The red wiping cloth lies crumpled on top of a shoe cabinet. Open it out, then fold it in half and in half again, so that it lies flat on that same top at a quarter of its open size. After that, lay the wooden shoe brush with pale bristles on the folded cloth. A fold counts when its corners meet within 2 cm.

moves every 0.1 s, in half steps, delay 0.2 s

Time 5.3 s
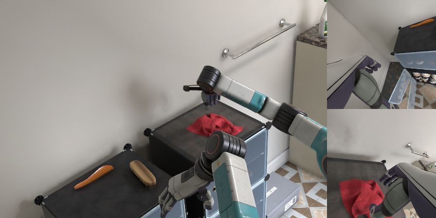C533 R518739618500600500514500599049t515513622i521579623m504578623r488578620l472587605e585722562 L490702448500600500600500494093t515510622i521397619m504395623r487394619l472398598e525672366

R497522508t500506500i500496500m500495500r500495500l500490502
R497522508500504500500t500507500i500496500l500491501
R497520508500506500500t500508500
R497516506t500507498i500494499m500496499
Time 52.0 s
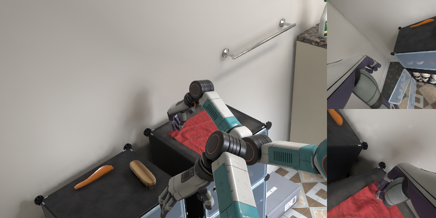C533 R485754610498600501409498542000t515542622i521559622m504554623r487553620l472555607e551733538 L490702448500600500600500494093t515510622i521397619m504395623r487394619l472398598e525672366

R487502505t500488500i500509501m500511500r500508499l500509500
Rt500490500i500509500m500509500r500509500l501507500
R500508500500502500500r500509500l500508500
R500520500l500506500
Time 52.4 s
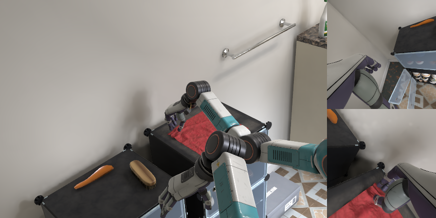C533 R483754611499600501411498546025t515528622i521568623m504568623r487565619l472567608e550731538 L490702448500600500600500494093t515510622i521397619m504395623r487394619l472398598e525672366

R500526500i500501500r500502500
R502524499
R502516499
hold
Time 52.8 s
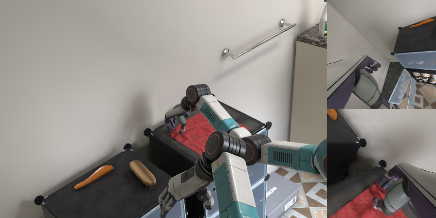C533 R483759611499600501411498546030t515525622i521571623m504570623r487571619l472573608e551733538 L490702448500600500600500494093t515510622i521397619m504395623r487394619l472398598e525672366

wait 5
R500502500
R500504500
Rt500502500i500499500m500499500r500498500l500501500
Rt500505500i500495500m500495500r500495500l500498500
Rr500495500
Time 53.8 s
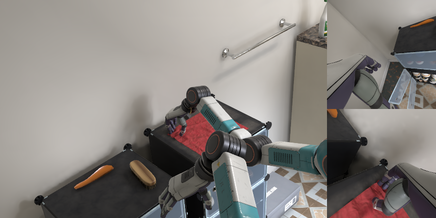C533 R483760611499600501411498546030t515525622i521570623m504570623r487571619l472573608e551733538 L490702448500600500600500494093t515510622i521397619m504395623r487394619l472398598e525672366

R500504500t500504500i500495500m500495500r500495500l500497500
Rt500501500i500498500m500499500l500496500
R500506500t501510497i500494499m500497499r500495500l500493500
Rt502522492i499488497m500494498r500495500l500492500
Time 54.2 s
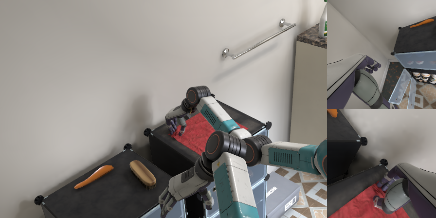C533 R483760611499600501411498546021t515529622i521565623m504565623r487564619l472570608e551733538 L490702448500600500600500494093t515510622i521397619m504395623r487394619l472398598e525672366

Rt503526489i499485496m500492497
Rt503520491i499488496m500493498r500497500l501496500
Rt503516492i500488496m500495498r500497500l501497500
Rt503516492i500487496m500496499l500497500
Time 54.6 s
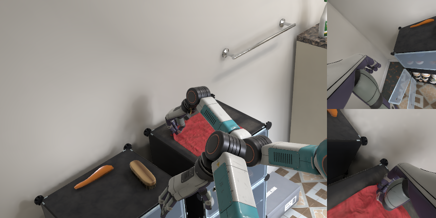C533 R483761611499600501411498546000t516545617i520557622m504558620r487559619l472562608e551734538 L490702448500600500600500494093t515510622i521397619m504395623r487394619l472398598e525672366

R500504500t503517491i500485495m500496499r500497500l500497500
Rm500496500l500497500
Rt502520490i499483494m501494499r500496500l500496499
Rr500496500
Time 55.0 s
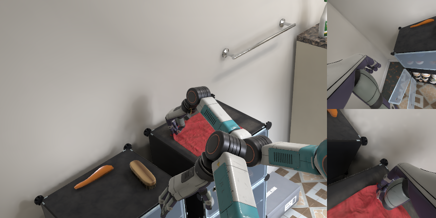C533 R483761611498600501411498546000t517546617i522558622m504554620r487556620l472558608e551734538 L490702448500600500600500494093t515510622i521397619m504395623r487394619l472398598e525672366

Rt502521489i498482493m500494498r500496500l500497500
Rt502521489i497481493m500493498r500497500l500497500
Rt502522488m500492497r500497500
Rt502523488i494480492m501491497r500497500l500497499
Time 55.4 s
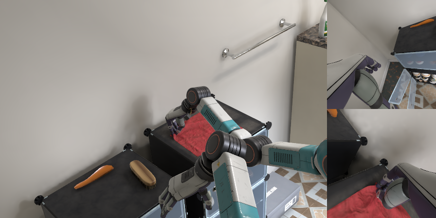C533 R483760611498600501411498546000t517546618i527556622m504553621r487551620l472553607e551734538 L490702448500600500600500494093t515510622i521397619m504395623r487394619l472398598e525672366

Rt503524487r500497500l500497499
Rt503524487
Ri496480492m500490496
hold
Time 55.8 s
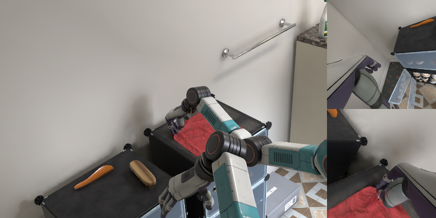C533 R483760611498600502411498546000t515547618i523557622m504553622r487548620l472550606e551734538 L490702448500600500600500494093t515510622i521397619m504395623r487394619l472398598e525672366

Ri497479491
hold
Rt506524486
hold
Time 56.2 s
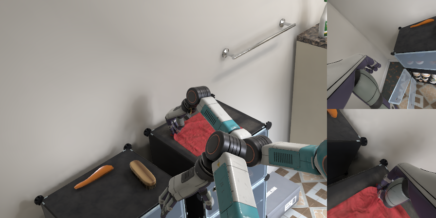C533 R483760611498600502411498546000t515547619i523557622m502553623r487548620l472550606e551734538 L490702448500600500600500494093t515510622i521397619m504395623r487394619l472398598e525672366

R500500500500500500500
R500498500
R502498499i495479491m502489495
R505490497497500499500
R507480496
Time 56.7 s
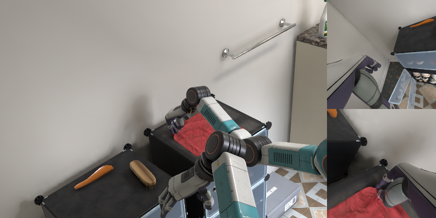C533 R483760611498600502411498546000t515547619i524557622m502553623r487548620l472550606e551734538 L490702448500600500600500494093t515510622i521397619m504395623r487394619l472398598e525672366

R510472497m503490495
R511470494t505524486
R507480496
hold
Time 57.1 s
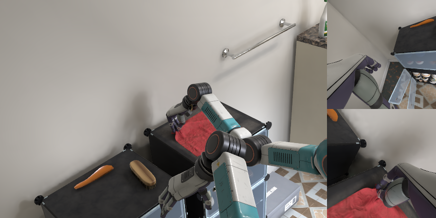C533 R484755610499600501411499546000t514548619i523557622m502552623r487548620l472550606e551733538 L490702448500600500600500494093t515510622i521397619m504395623r487394619l472398598e525672366

Rt505524486
hold
R502498499501500502500
R511490494505512506500
R519484490507526510500
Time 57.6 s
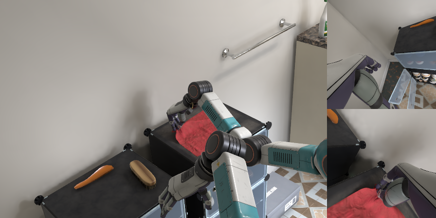C533 R485754610499600501411498546000t515548619i523557622m503553623r487548620l472550606e551733538 L490702448500600500600500494093t515510622i521397619m504395623r487394619l472398598e525672366

R526482484509532513500
R529484482509532513500
R527490482510532511500
R524494481508534507500
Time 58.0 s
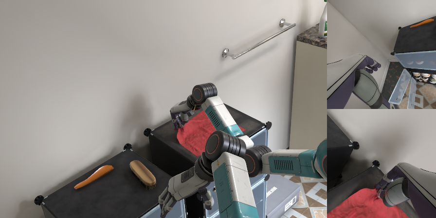C533 R489751608491599508422488562000t515548619i523557622m503553623r487548620l472550606e551746529 L490702448500600500600500494093t515510622i521397619m504395623r487394619l472398598e525672366

R523498479507534505500
R522500477507534505500
R520504474510534506500
R518506470513534507500
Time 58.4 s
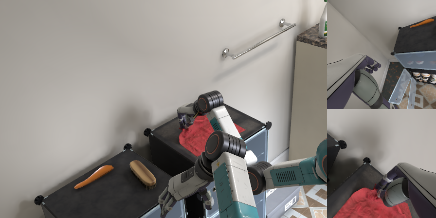C533 R494750604488598517442479578000t515548619i523558622m503553623r487548620l472550606e552755520 L490702448500600500600500494093t515510622i521397619m504395623r487394619l472398598e525672366

R514508466514534506500
R510512463514532506500
R508514464516528505500e525538466
R506514468516526505500e537538485
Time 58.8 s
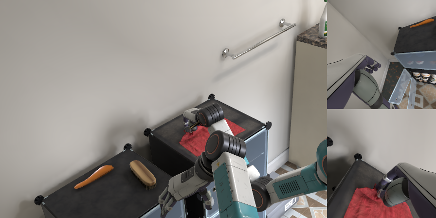C533 R498751597489595529465468588000t515548619i523558622m503553623r487548620l472550606e553763509 L490702448500600500600500494093t515510622i521397619m504395623r487394619l472398598e525672366

R504516469516524505500e538534491
R502518470518520504500e535530493
R501512481513512502500e523520497
R502504495
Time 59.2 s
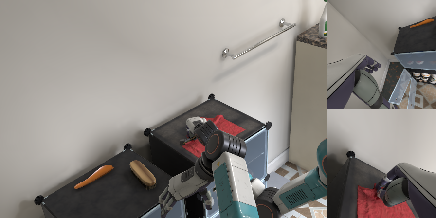C533 R499755591492590543484456588000t515548619i523557622m503553623r487548620l472550606e561771506 L490702448500600500600500494093t515510622i521397619m504395623r487394619l472398598e525672366

hold
hold
R505500488507500501500e523512506
R509504477517500502500e546526510
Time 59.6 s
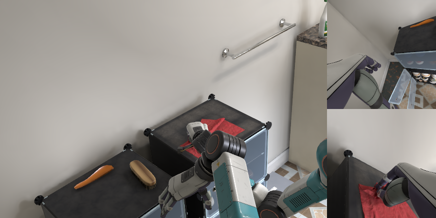C533 R499756589493588547487452587000t515548619i523557622m503553623r487548620l472550606e562772506 L490702448500600500600500494093t515510622i521397619m504395623r487394619l472398598e525672366

R511506474522500502500e547530500
R510504477520500503500l501499500e538524491
R506500486513498502500t503514492i497486495m502495497r500505501l499504501e522514491
Rt501494500i498499499m500507499r500513501l499514502e507504496
